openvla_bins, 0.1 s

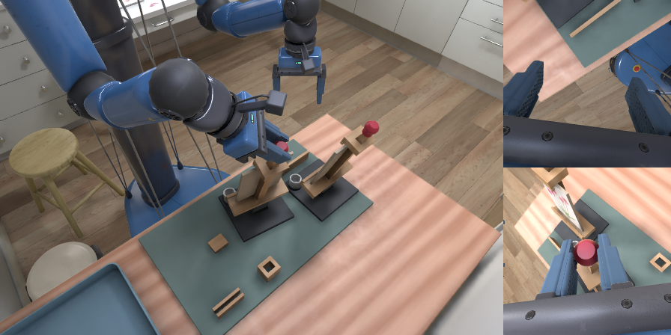R 50 -34 569, 64 29 71, 6 90 -43, 27. L 117 -178 813, 7 69 72, -99 -3 12, 94. Base. Camera 1542, 0 -63 -78

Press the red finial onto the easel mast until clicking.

128 128 128 128 128 128 0 128 128 128 128 128 128 255 128 128 128
